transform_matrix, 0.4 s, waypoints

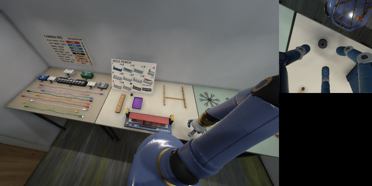R 301 -167 69, 0 1 -100, 8 100 1, 58, tips 0 -44 147, 30 17 147, -28 16 147. Base. Camera 14 164 790, 61 11 -79, 18 -98 0
matrix: -0.997 0.082 -0.004 0.301 0.082 0.997 0.008 -0.167 0.005 0.008 -1.000 0.069; gripper: 0.058; thumb: 0.000 -0.044 0.147; index: 0.030 0.017 0.147; middle: -0.028 0.016 0.147
base: 0.000 0.000 0.000

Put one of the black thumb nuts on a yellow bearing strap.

matrix: -0.996 0.088 -0.001 0.292 0.088 0.996 0.001 -0.179 0.001 0.001 -1.000 0.061; gripper: 0.036; thumb: 0.000 -0.029 0.146; index: 0.021 0.012 0.146; middle: -0.021 0.012 0.146
